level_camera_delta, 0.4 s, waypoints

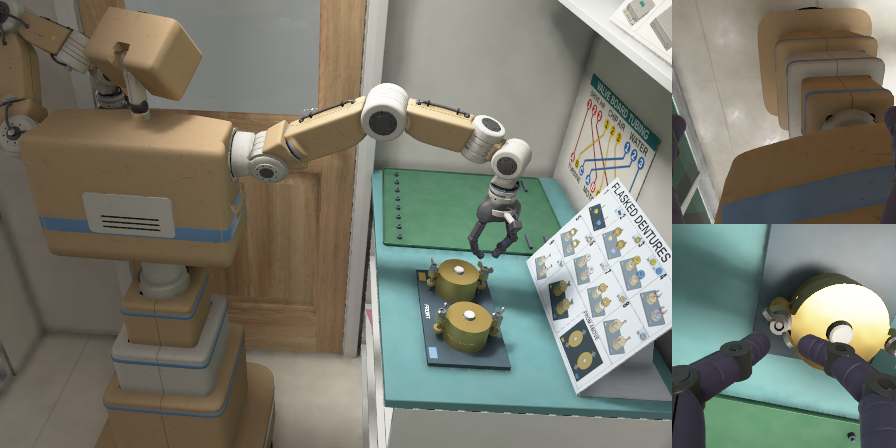R 371 757 996, 0 100 0, -99 0 -14, 17, tips 0 -17 146, 0 17 147. L -527 723 1313, 0 100 0, 100 0 -7, 126, tips 0 75 146, 0 -74 147. Base. Camera 895, 2 57 82, 100 -4 0

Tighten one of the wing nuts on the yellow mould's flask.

R504505503500500501500t500500499i500500500 L506500502500500501500
